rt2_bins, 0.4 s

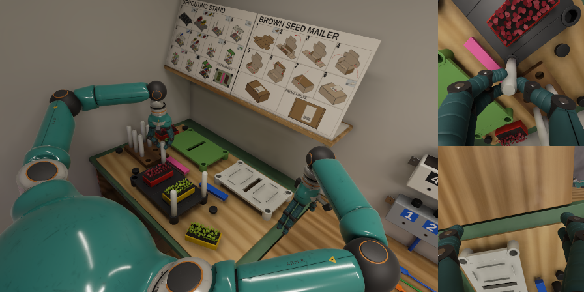R 540 -318 123, 0 1 -100, -94 33 1, 126, tips 0 -75 146, 12 74 147, -12 74 147. L 542 270 142, 4 -2 -100, -60 80 -4, 10, tips 0 14 145, 12 -13 146, -12 -12 147. Base. Camera -101 -376 768, 71 42 -57, 55 -83 8

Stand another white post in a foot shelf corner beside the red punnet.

0 128 128 128 128 128 128 0 128 128 128 128 128 128 128 128 128 128 128 129 128 128 128 230 128 141 133 128 119 131 128 115 133 128 128 128
